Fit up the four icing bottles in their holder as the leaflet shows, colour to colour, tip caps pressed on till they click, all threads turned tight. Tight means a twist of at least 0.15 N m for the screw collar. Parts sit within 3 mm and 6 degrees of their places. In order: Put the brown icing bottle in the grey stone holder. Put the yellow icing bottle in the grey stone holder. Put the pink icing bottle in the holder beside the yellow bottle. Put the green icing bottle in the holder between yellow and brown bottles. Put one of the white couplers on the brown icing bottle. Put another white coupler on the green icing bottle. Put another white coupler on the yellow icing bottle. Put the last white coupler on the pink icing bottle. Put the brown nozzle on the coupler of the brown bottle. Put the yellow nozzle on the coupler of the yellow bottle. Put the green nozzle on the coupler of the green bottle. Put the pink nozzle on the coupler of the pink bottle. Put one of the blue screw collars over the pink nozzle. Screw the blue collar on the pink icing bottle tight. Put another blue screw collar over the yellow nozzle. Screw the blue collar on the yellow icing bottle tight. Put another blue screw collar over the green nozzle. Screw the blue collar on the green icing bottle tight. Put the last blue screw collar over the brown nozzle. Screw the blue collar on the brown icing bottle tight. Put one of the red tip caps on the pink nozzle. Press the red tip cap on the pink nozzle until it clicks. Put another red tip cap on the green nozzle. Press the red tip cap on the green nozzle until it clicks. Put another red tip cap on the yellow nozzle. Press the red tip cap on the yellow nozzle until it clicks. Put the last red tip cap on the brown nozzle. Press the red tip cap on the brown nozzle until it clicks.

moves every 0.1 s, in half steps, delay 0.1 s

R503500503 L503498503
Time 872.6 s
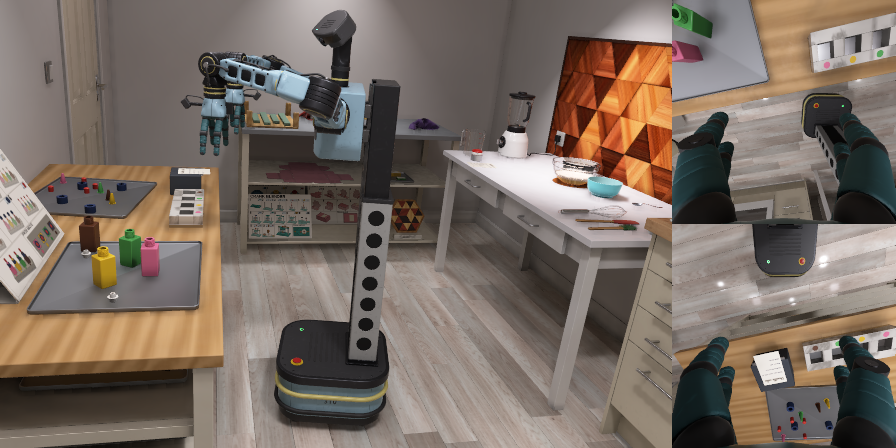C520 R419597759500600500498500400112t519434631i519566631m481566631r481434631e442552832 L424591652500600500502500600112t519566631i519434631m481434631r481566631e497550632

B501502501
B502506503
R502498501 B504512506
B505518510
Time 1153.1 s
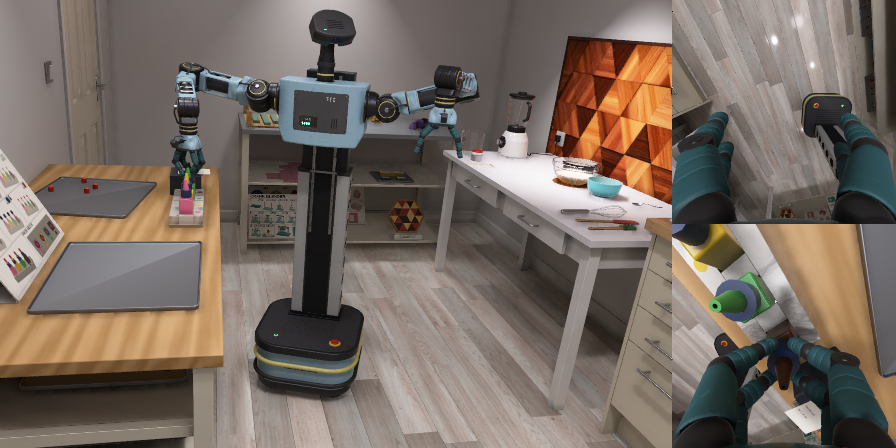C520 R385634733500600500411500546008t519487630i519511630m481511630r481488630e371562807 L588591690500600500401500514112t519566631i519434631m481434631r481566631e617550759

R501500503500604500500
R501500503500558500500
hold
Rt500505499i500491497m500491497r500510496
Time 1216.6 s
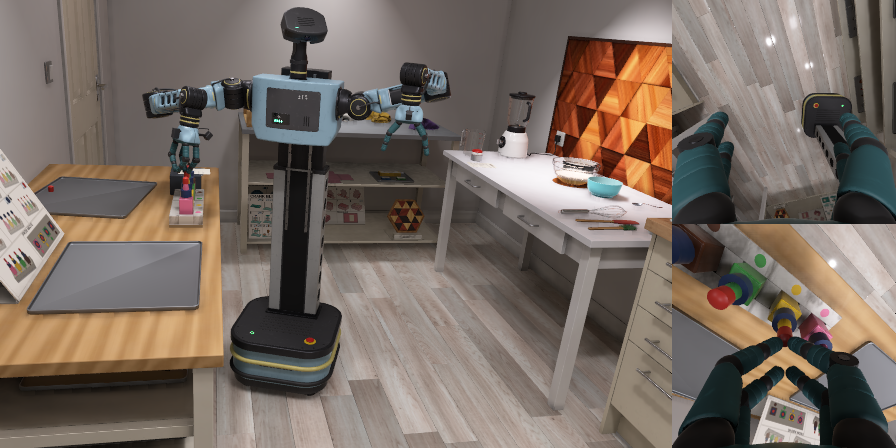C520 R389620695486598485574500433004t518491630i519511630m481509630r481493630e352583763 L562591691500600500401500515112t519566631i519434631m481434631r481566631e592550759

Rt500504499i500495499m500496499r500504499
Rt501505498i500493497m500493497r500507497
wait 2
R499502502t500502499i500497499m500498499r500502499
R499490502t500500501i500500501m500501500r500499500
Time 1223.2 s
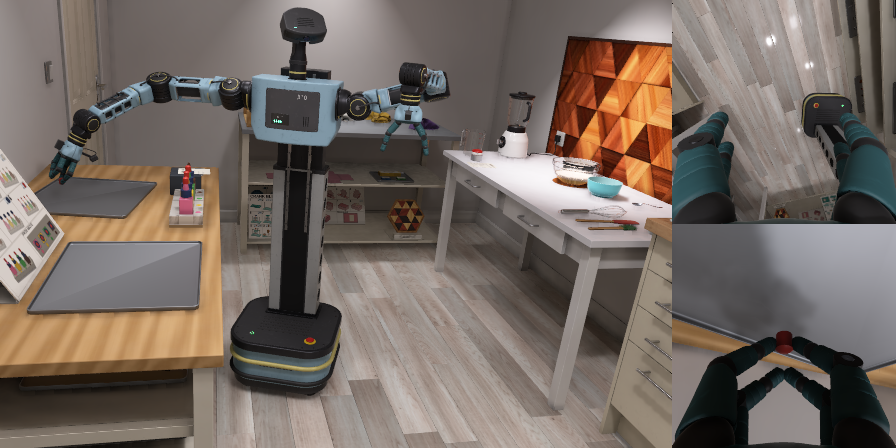C520 R274646735459588475559505419013t518486630i519515630m481507627r481493627e344573802 L562591690500600500401500515112t519566631i519434631m481434631r481566631e592550759

R658450498526422483500e516466562
R661452497525414481500e515474551
R662454500523408480500
R662452500519402479500
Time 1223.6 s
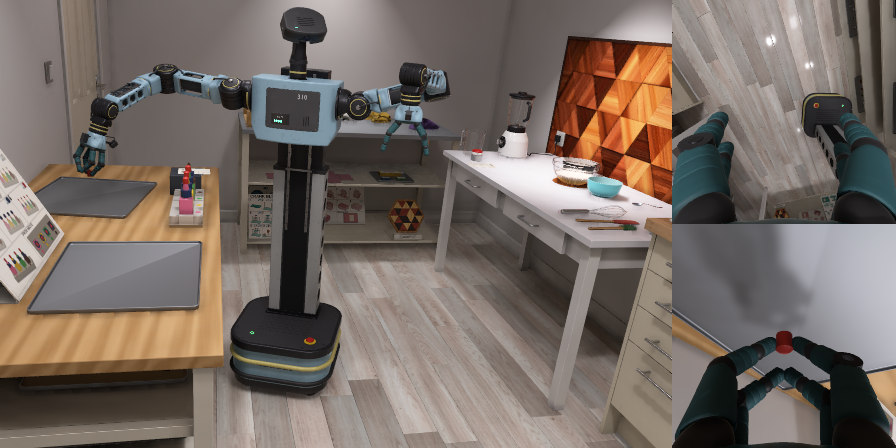C520 R300638734477594475588509453013t518486630i519515631m481507627r481493627e347566812 L562591690500600500401500515112t519566631i519434631m481434631r481566631e592550759

R660452499513400479500
R660452499507398477500
R660452499501398477500
R660452499495398475500
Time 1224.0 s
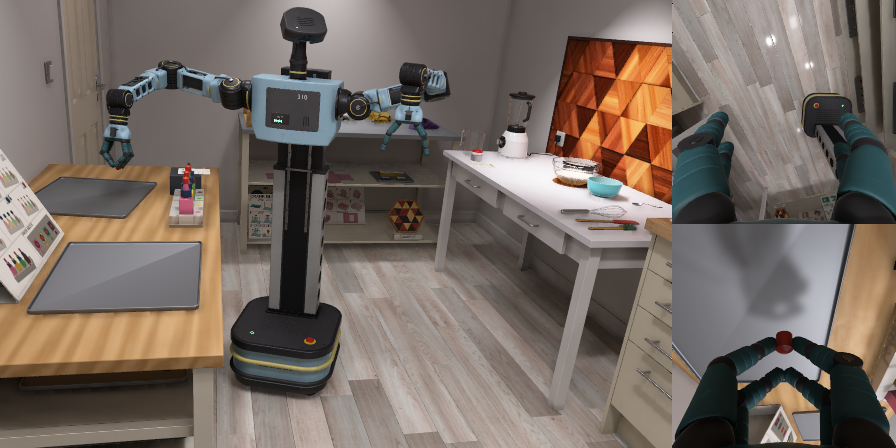C520 R327630734500597476600501507013t518486630i519515631m481507627r481493627e349562818 L562591690500600500401500515112t519566631i519434631m481434631r481566631e592550759

R661452497489400475500
R660452499485402476500
R658452498478410478500
R654454499475418479500
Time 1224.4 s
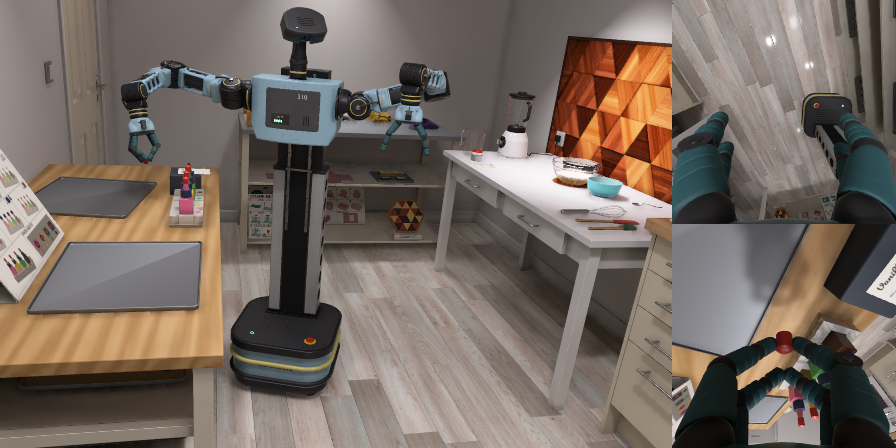C520 R353623733525594478581493558013t518486630i519515631m481507627r481493627e350562821 L562591690500600500401500515112t519566631i519434631m481434631r481566631e592550759

R643460500476430482500
R630464500478440483500
R611472500482452486500
R594478501485464489500
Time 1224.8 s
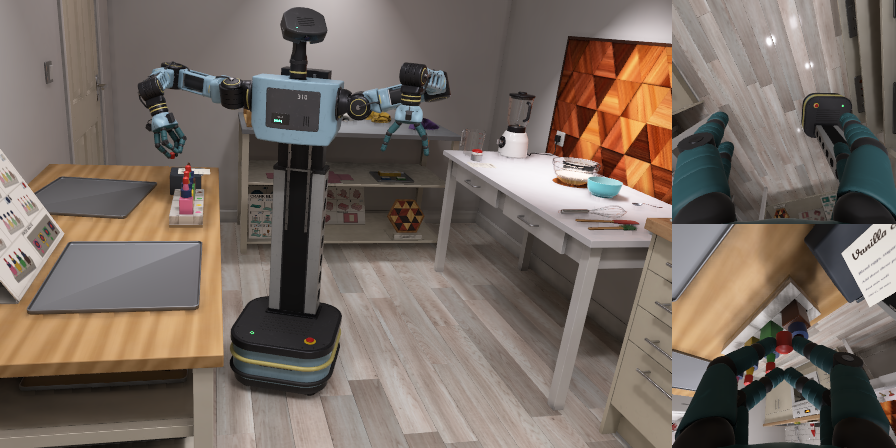C520 R376616733541589479552496585013t518486630i519515631m481507627r481493627e350564821 L562591690500600500401500515112t519566631i519434631m481434631r481566631e592550759

R571494502489474490500
R550506501492484493500
R528512503
R512510502497496497500
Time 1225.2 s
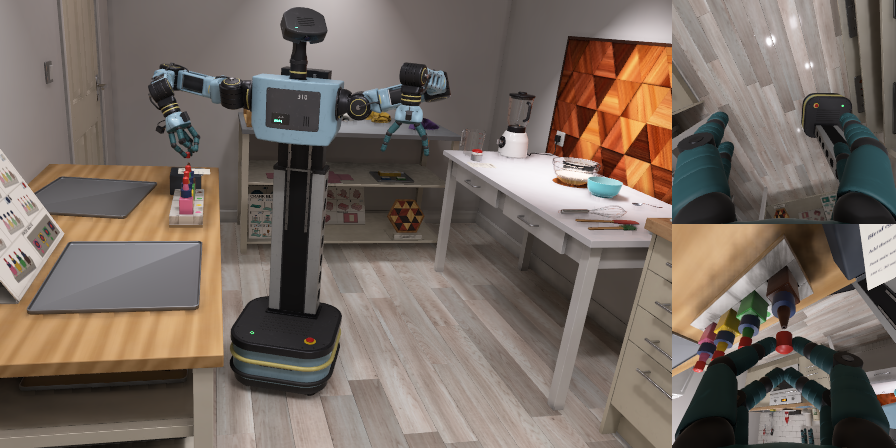C520 R388615732548585480539500592013t518486630i519515631m481507627r481493627e349565819 L562591690500600500401500515112t519566631i519434631m481434631r481566631e592550759

hold
hold
hold
hold
hold
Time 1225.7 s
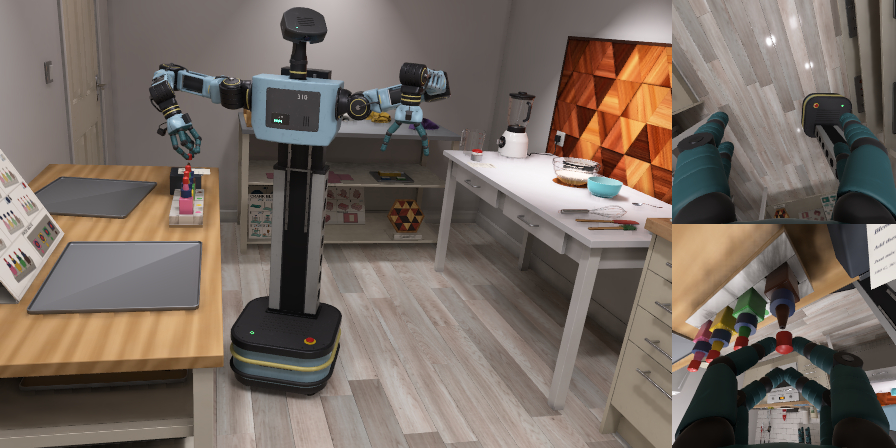C520 R389616732549585480538500592013t518486630i519515631m481507627r481493627e349565819 L562591690500600500401500515112t519566631i519434631m481434631r481566631e592550759

hold
R499500502
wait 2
R497504501
R497508501
R497514501
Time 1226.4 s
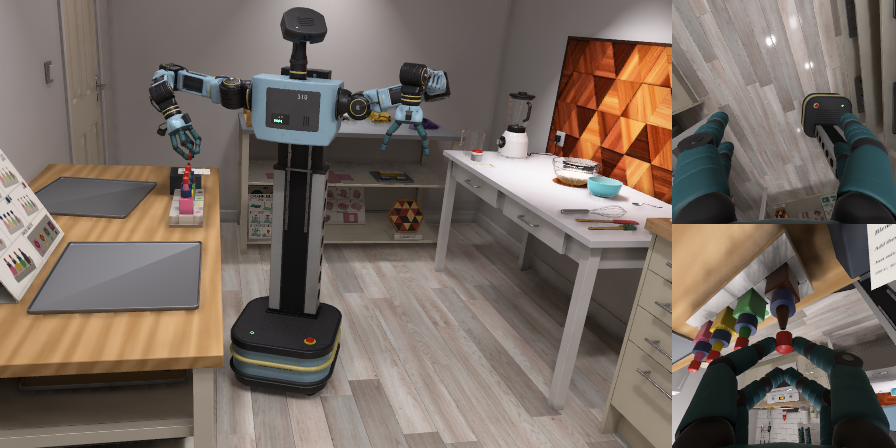C520 R389617732549585480538500592013t518486630i519515631m481507627r481493627e349565819 L562591690500600500401500515112t519566631i519434631m481434631r481566631e592550759

R497518501
R497518501
R499518502
R499514502
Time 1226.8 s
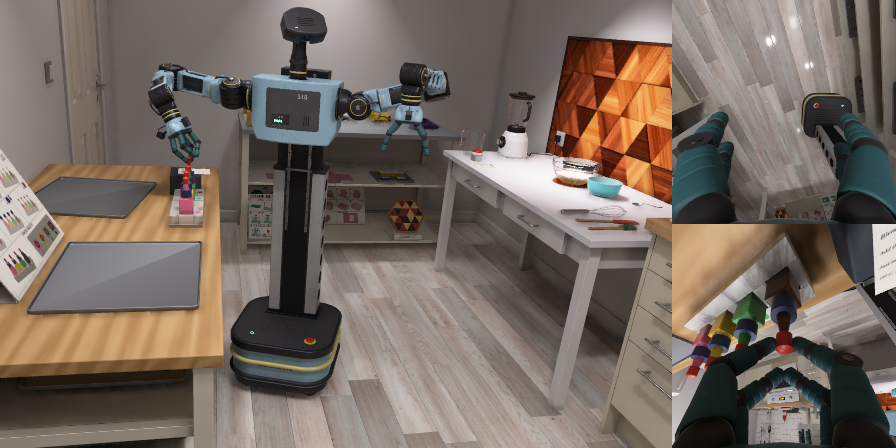C520 R388620732549585480538500592013t518486630i519515631m481507627r481493627e349565819 L562591690500600500401500515112t519566631i519434631m481434631r481566631e592550759

R501512503
Rt500506498i500487495r500503499e499508502
hold
hold
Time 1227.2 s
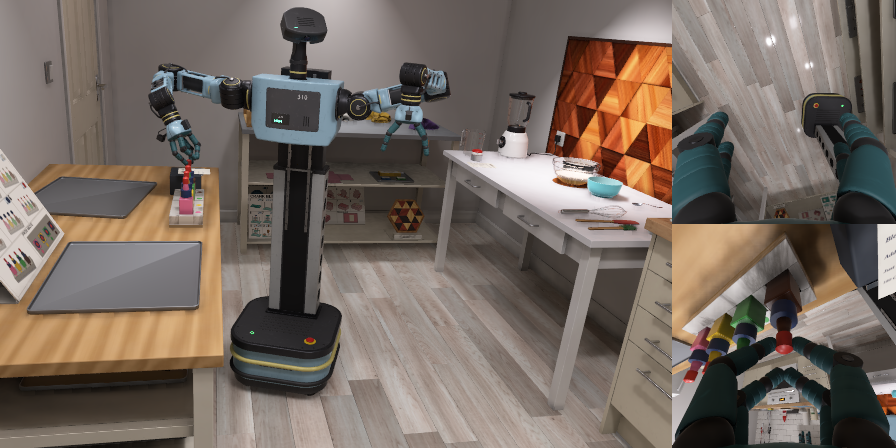C520 R388622732549585480538500592013t518486630i519515631m481507627r481493627e349565818 L562591690500600500401500515112t519566631i519434631m481434631r481566631e592550759

hold
hold
R500498500t500504499i500493498m500499500r500501500
Rt500501500i500501500m500499500r500500499
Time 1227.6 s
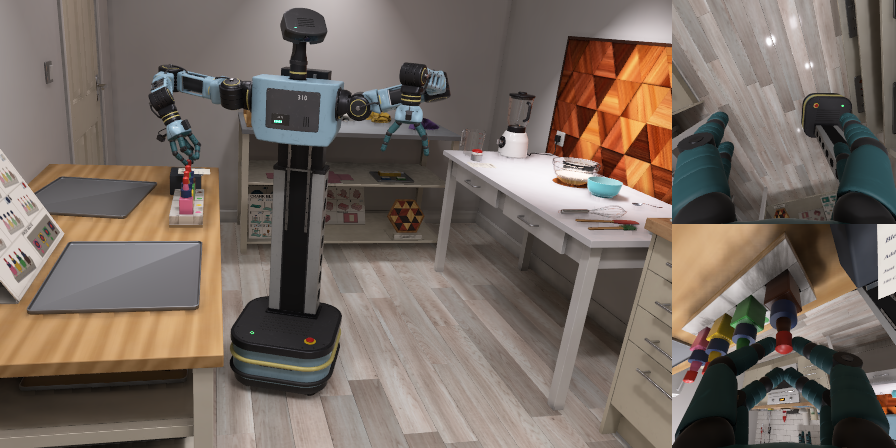C520 R388622732549585480538500592013t518486630i519515630m481507627r481493628e349566819 L562591690500600500401500515112t519566631i519434631m481434631r481566631e592550759

R499496502t500498500i500502500m500502500r500498500
R499496502t500496500i500504500m500504500r500496500
R499490502
R501482503
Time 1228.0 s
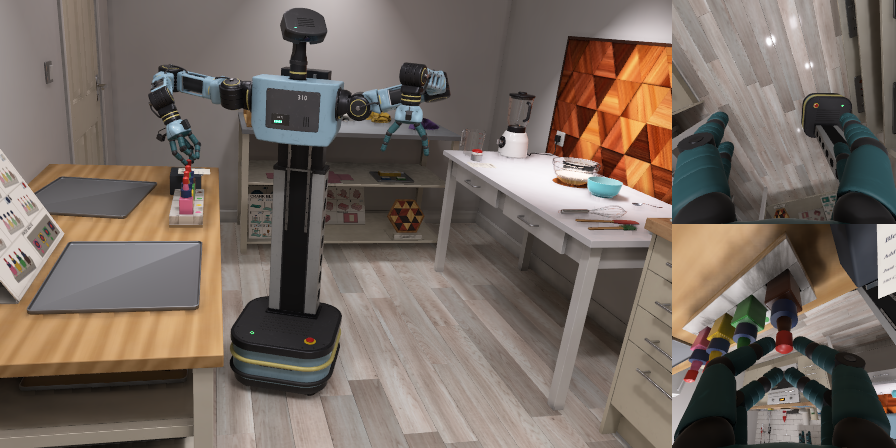C520 R388621732549585480538500592019t518483631i519518631m481509628r481491628e349566818 L562591690500600500401500515112t519566631i519434631m481434631r481566631e592550759

R501474503m500506502r500494502
R501470504t500499500i500501500m500507502r500493502
R501476503m500508502r500492502
Rm500506502r500494502
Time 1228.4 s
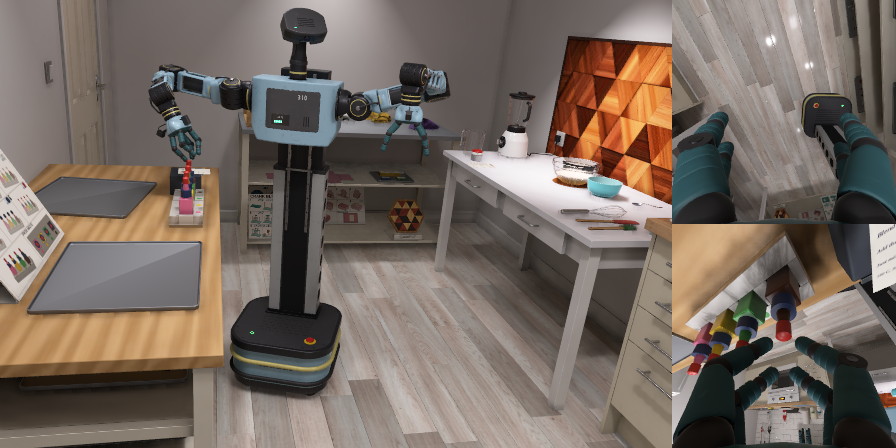C520 R388617732549585480538500592022t518481631i519519631m481515629r481485629e349566819 L562591690500600500401500515112t519566631i519434631m481434631r481566631e592550759

R501496503t500499500
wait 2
Rt500504500i500495500m500496500r500504500
hold
Rt500504500m500496500r500504500
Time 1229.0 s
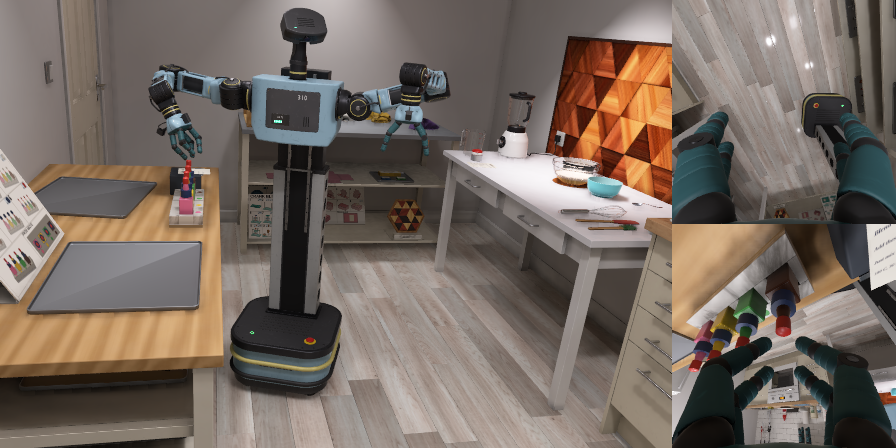C520 R388616732549585480538500592022t518481631i519519631m481519631r481481631e349566819 L562591690500600500401500515112t519566631i519434631m481434631r481566631e592550759

Rt500504500i500495500m500496500r500504500
Rt500504500i500495500m500496500r500504500
Rt500504500m500496500r500504500
Rt500504500i500497500m500496500r500504500
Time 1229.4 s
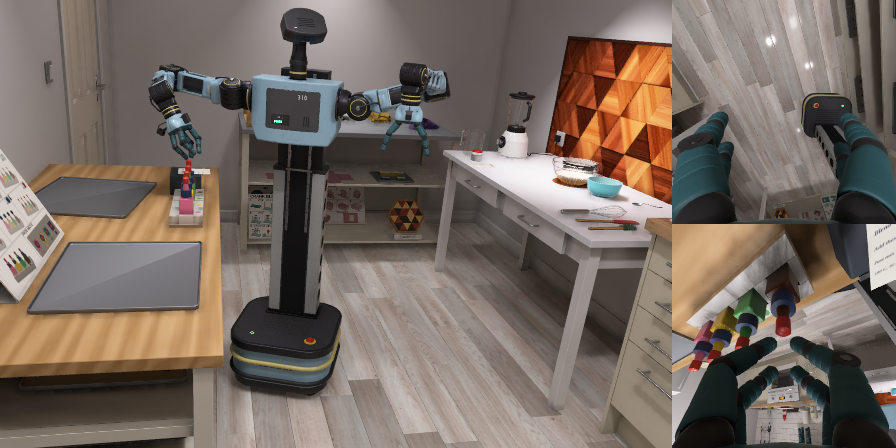C520 R388616732549585480538500592011t518486631i519513631m481514631r481486631e349566819 L562591690500600500401500515112t519566631i519434631m481434631r481566631e592550759

Rt500502499i500497499m500497499r500503499
Rt500505498i500491497m500492497r500508497
Rt500501499i500498499m500498499r500502499
Rt500504499i500493498m500493498r500507498
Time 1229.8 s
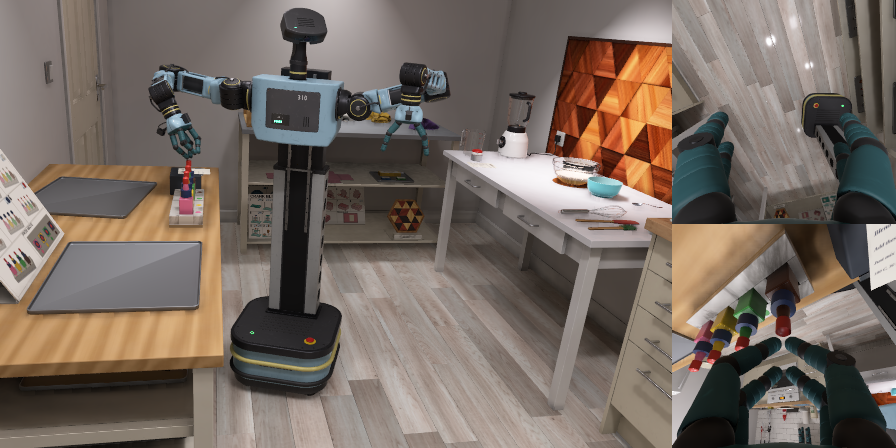C520 R388616732549585480538500592000t518491630i519507630m481508629r481492629e349566819 L562591690500600500401500515112t519566631i519434631m481434631r481566631e592550759

Rt500507498i500490496m500490496r500510496
Rt500508497i500488494m500488494r500512494
Rt500498501i500502501m500502501r500498501
Rt500497502i500505502m500504502r500496502
Ri500505502m500504502
R499504502t500499501
R501510503m500501501
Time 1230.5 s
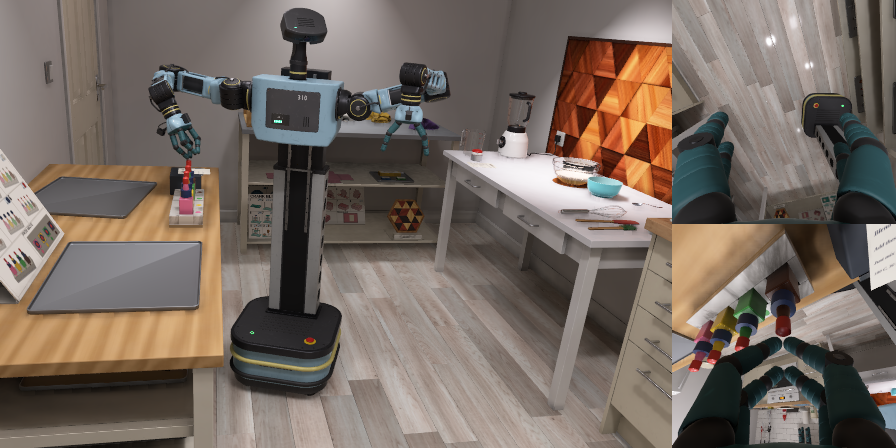C520 R388616732549585480538500592002t518490631i519508630m481509630r481491630e349566819 L562591690500600500401500515112t519566631i519434631m481434631r481566631e592550759

R501516503
R501520503
R499520502
R499518502
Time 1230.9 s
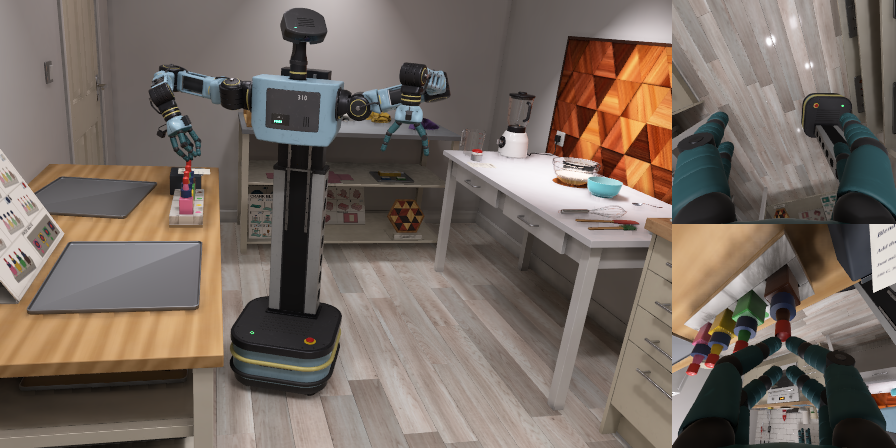C520 R389618732549585480538500593003t518490631i519509631m481510631r481490631e349566819 L562591690500600500401500515112t519566631i519434631m481434631r481566631e592550759

R499518502t501500500
hold
hold
Ri500500501
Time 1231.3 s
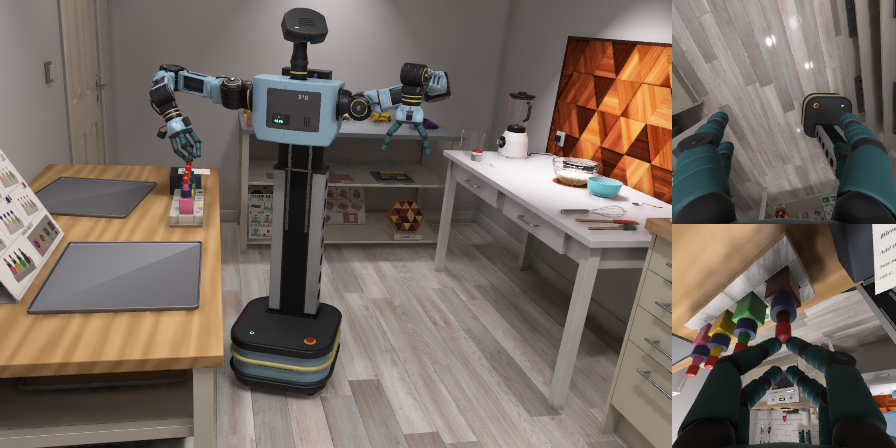C520 R389619732549585479538501592003t518490631i519510630m481510631r481490631e349566819 L563591691500600500401500515112t519566631i519434631m481434631r481566631e592550759

Rt501501500i500497499m500495498r500503499
Rt501504498i500493497m500491496r500508497
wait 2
R497502501t501503499i500495498m500496498r500504498
R497490501t500501500i500498500m500499500r500501500
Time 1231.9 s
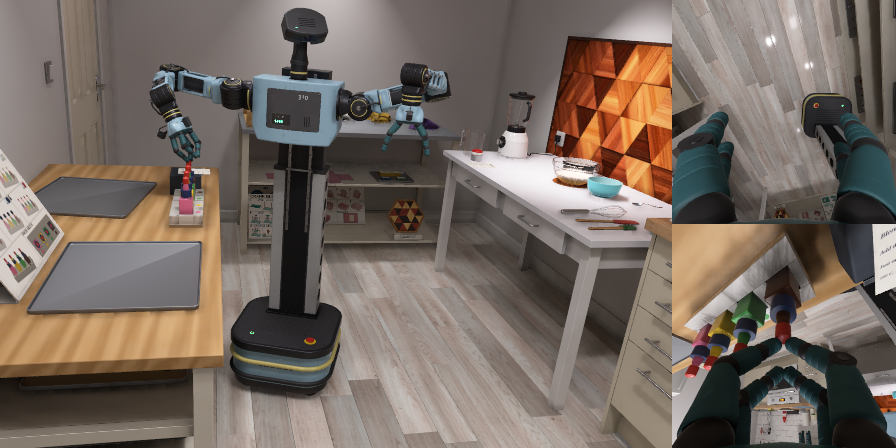C520 R389619732548585479538501592002t518490630i519509630m481506630r481493630e349566819 L563591690500600500401500515112t519566631i519434631m481434631r481566631e592550759

R497478501t500499500i500501500m500501500r500499500
R503466499500500500500t500497500i500503500m500503500r500496500
R521454486504500508500t500494500i500506500m500507500r500493500
R550448468509500518500t500482501i500519501m500520501r500480501
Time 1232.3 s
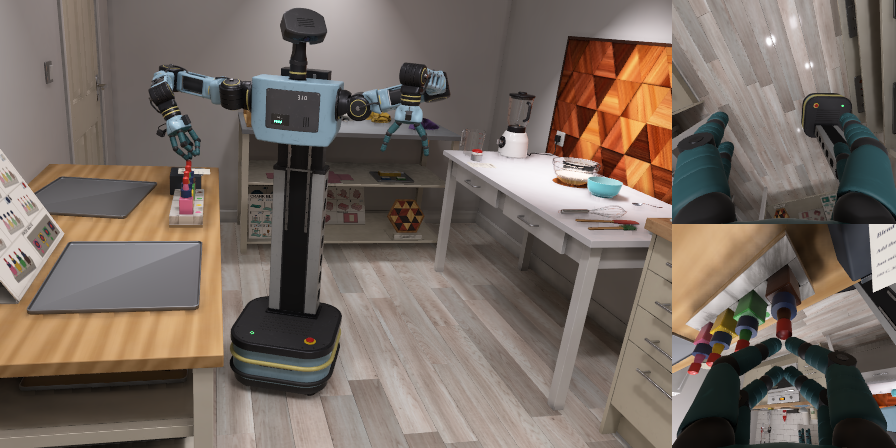C520 R388617732549585480538500592004t518489630i519509630m481507630r481492630e349566819 L562591690500600500401500515112t519566631i519434631m481434631r481566631e592550759

R588442449516498535500t500483501i500519501m500521501r500480501
R620436440522500549500t501486501i500515501e476552261
R641432449523500560500m500509500e515542211 Le500496500
R646430465520502561500r500496500e566510204
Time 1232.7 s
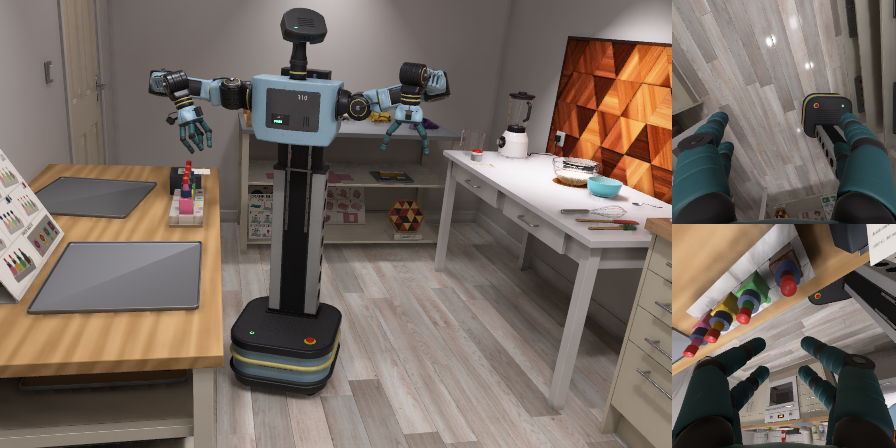C520 R399608726535593488537498593039t518472631i519527631m481526631r481473631e344571798 L562591691500600500401500515112t519566631i519434631m481434631r481566631e592550759

R632440488516500554500t500499500i500502500m500502500e589470262 Le498498499
R609450506512500542500e589444333
R570470512507500525500e560446410
hold
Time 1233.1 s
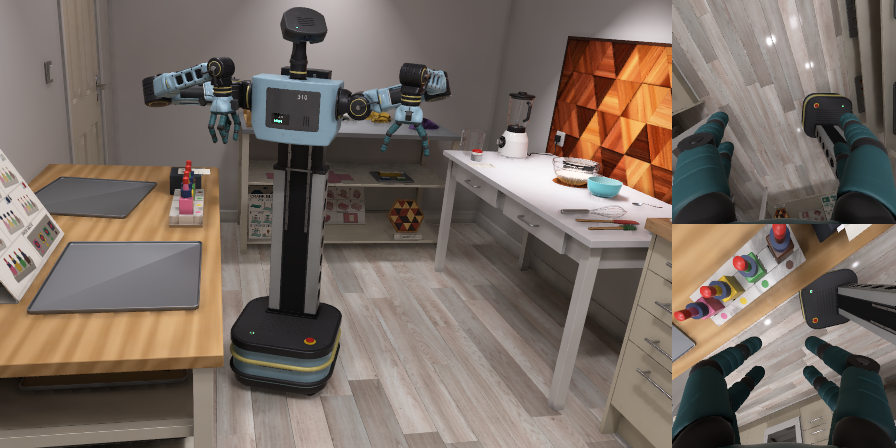C520 R421598721505600498538500593044t519469631i519530631m481530631r481470631e355570756 L562591690500600500401500515112t519566631i519434631m481434631r481566631e592550760

hold
hold
R497500501
hold
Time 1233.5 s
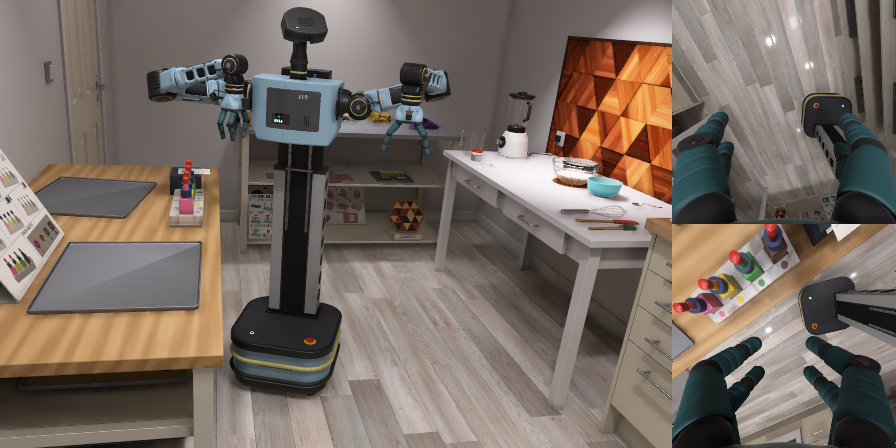C520 R425596722499600500538501592045t519469631i519530631m481530631r481470631e359565751 L562591690500600500401500515112t519566631i519434631m481434631r481566631e592550760

hold
hold
hold
hold
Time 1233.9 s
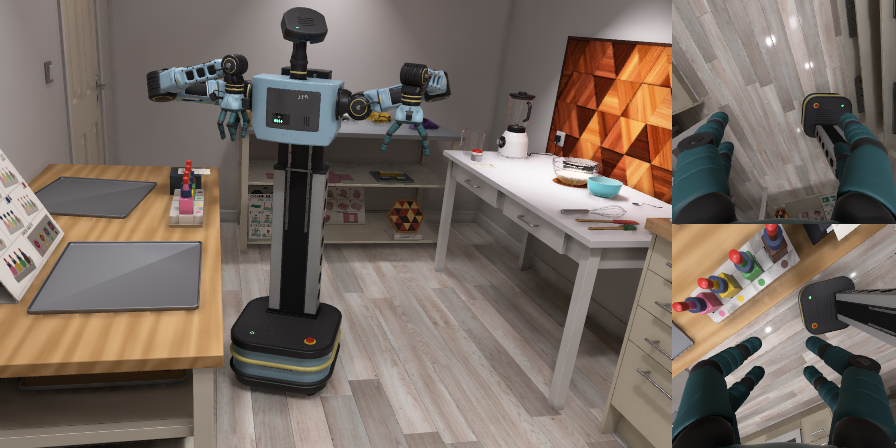C520 R425596722499600500538500592045t519469631i519530631m481530631r481470631e359565751 L563591690500600500401500515112t519566631i519434631m481434631r481566631e592550760

hold
hold
hold
hold
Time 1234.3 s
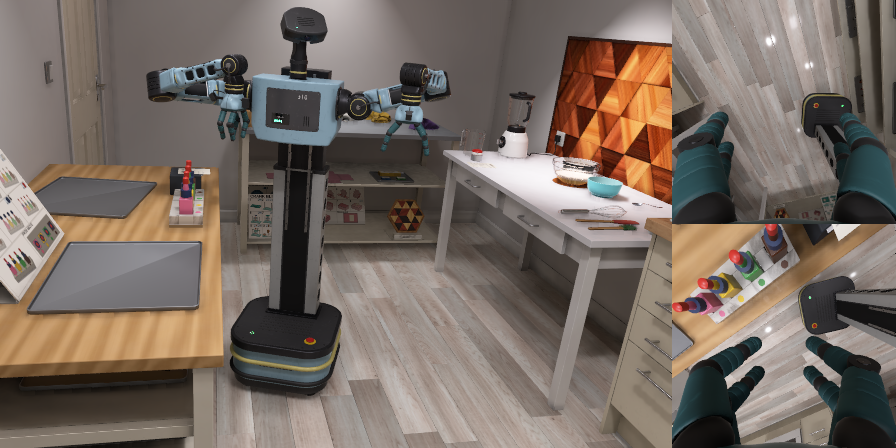C520 R425596722500600500538500592045t519469631i519530631m481530631r481470631e359565751 L562591690500600500401500515112t519566631i519434631m481434631r481566631e592550760

hold
hold
hold
hold
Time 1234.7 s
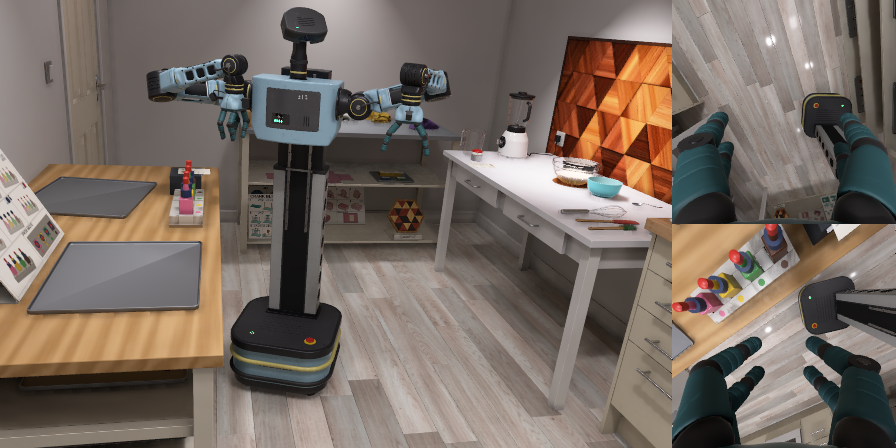C520 R425596722499600500538500592045t519469631i519530631m481530631r481470631e359565751 L562591690500600500401500515112t519566631i519434631m481434631r481566631e592550760

done
